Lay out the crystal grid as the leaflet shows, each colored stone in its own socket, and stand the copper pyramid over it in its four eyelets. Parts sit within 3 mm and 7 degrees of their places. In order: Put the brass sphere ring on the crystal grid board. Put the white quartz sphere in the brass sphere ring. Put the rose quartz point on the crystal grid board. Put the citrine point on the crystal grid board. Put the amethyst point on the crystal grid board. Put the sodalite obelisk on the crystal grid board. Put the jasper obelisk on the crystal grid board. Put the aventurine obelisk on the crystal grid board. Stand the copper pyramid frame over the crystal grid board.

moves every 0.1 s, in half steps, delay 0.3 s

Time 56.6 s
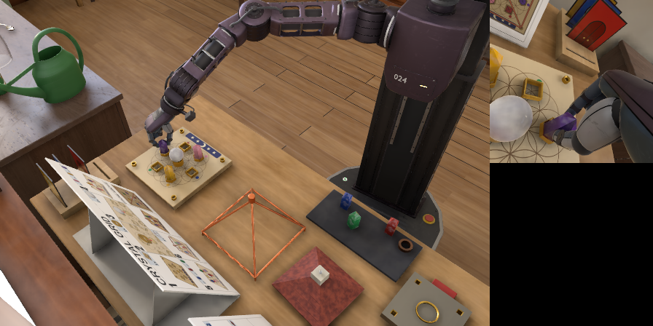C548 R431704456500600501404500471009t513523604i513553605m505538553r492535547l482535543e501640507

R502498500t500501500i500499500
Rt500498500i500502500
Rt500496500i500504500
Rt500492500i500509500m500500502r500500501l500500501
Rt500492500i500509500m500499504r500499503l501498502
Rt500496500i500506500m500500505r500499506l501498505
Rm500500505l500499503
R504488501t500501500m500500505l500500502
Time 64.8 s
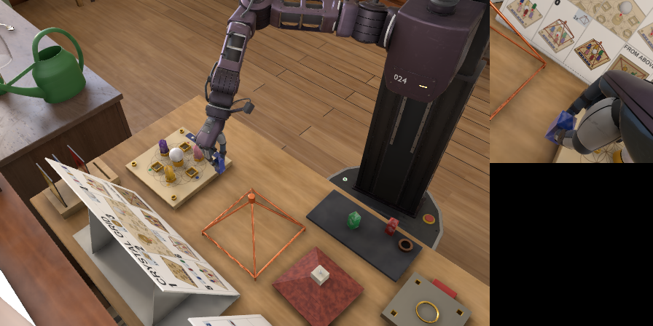C548 R471695430516598486432500427007t512525604i513552606m506538552r491535547l482535543e502636515

R475522506
R496518501
R504510501
hold
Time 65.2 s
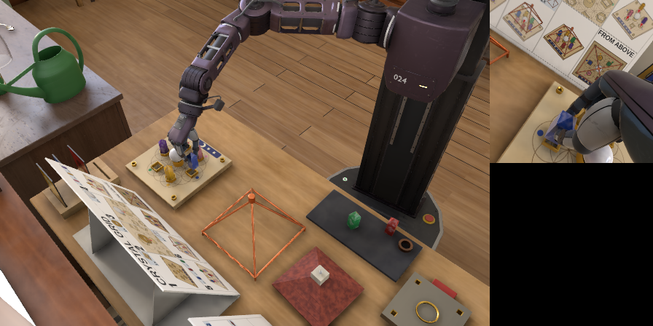C548 R454696435515598485431500428007t512525604i513552606m506538552r491535547l482535543e501639512

hold
hold
R502500500500502500500
R502504500498504502500
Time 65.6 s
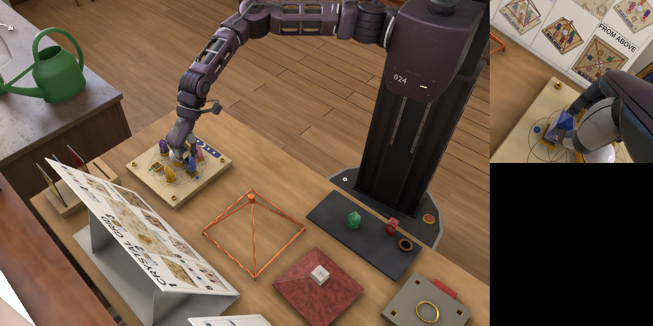C548 R453699435515598485431500428007t512525604i513552606m506538552r491535547l482535543e501640511

R502508500498506502500
R502510500
R502510500
R502510500
R504510499
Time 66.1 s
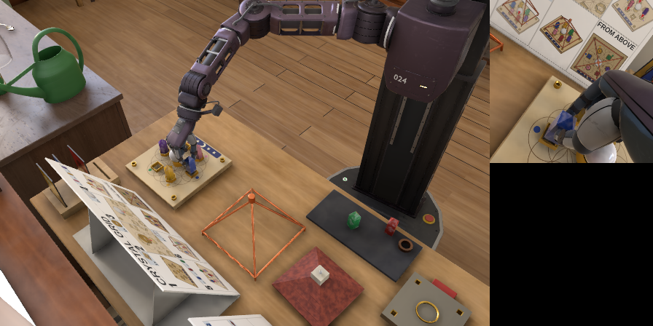C548 R453700435514598484429499430007t512525604i513552606m506538552r491535547l482535543e501641511

R504510499
R504508501
R502502500
hold
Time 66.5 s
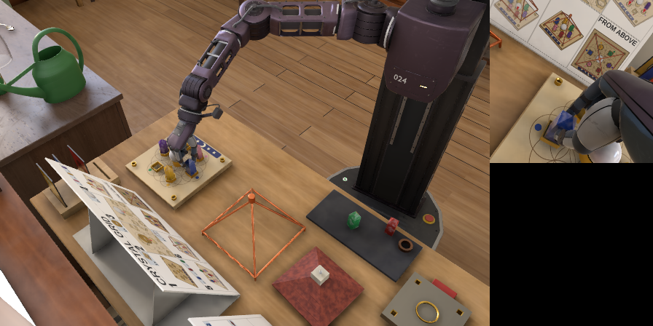C548 R452702435514598484429499430007t512525604i513552606m506538552r491535547l482535543e501642511

hold
Rt501508498i501492497r500501500
R502498500t500501500i500500501r500500499
Rt500498500i500502500r500499500
Rt500496500i500504500r500499500
Rt500491500i500510499m500500502r500500501l500500501
Rt500491500m500500504r500501504l500498504
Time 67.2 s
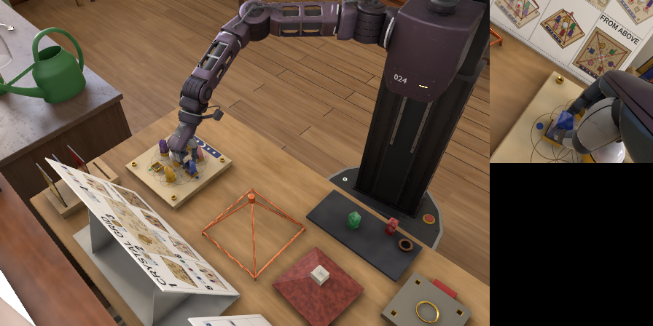C548 R453704435514598484429499430008t512524604i513553606m506538552r491535547l482535543e501642511

Rt500496500i500506499m500500505r500499504l500499503
Ri500501500m500500505r500499503l501498505
R504486499i500499500m500500505r500499505
R504468499m500500504r500500504l501499503
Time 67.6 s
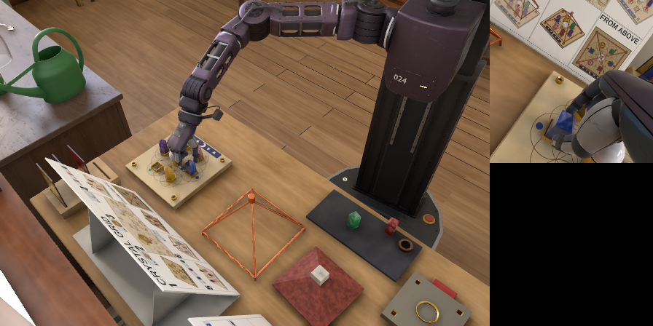C548 R452704435514598484429499430017t512519605i513559606m506537553r491535547l482535543e501642511

R520450491m500499503e502474511
R546440477l500500501e503460509
R576444457502498502500r500500501l500500501e503462505
R598464447504496503500e503468494
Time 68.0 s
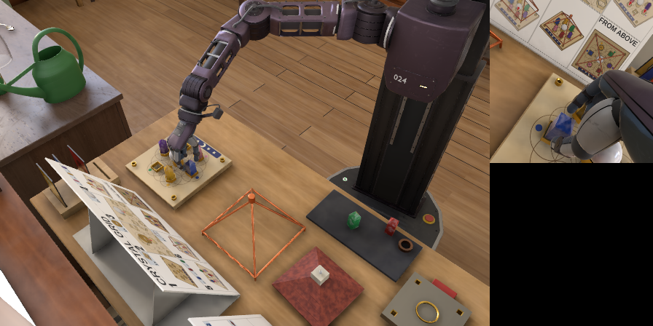C548 R453701435514598484429499430021t512516605i513562606m506537560r492533554l482533549e501641511

R606484442503496505500
R609494438503496505500
R609496436503496505500
R609498438506494503500
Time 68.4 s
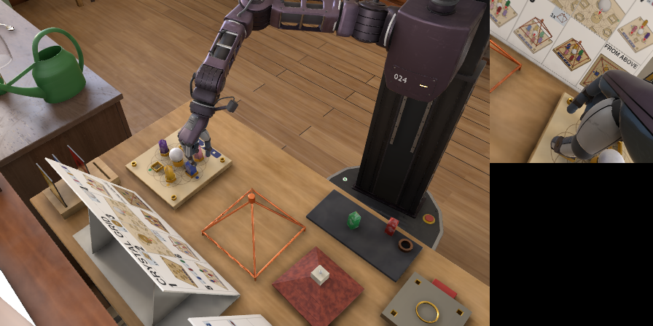C548 R465692428513598485429498429020t512516605i513562606m506536562r492534555l482532550e501634512

R613498441506494503500e505478442
R612498443504494503500
R614498447503496505500
R613498451503496505500
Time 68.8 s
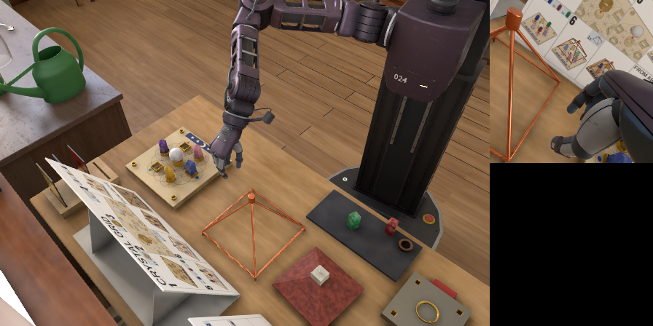C548 R485691416510599488431498427020t512516605i513562606m506536562r492534555l482532550e501631504

R617500454505494505500e518486422
R619500454506494503500e526482415
R618502458506494503500e532484412
R617502462503496505500e538488413
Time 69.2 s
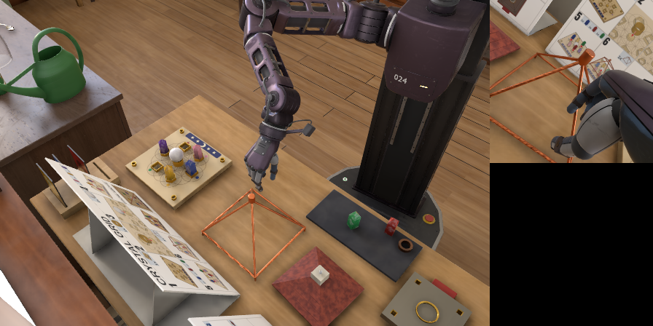C548 R507691406507599491434498425020t512516605i513562606m506536562r492534555l482532550e503628491

R621502467503496505500e544488414
R622502469503494505500
R622502471505494505500e561492412
R622504473505494505500e577476411
